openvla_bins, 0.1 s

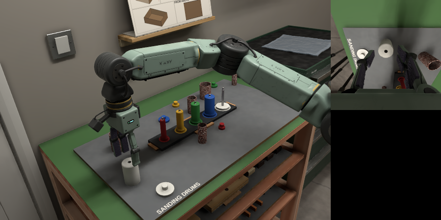R -101 119 772, 7 87 48, -64 -33 69, 59. Base. Camera 579, -7 -87 -48

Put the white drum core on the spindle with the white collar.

128 131 129 128 128 128 125 128 128 128
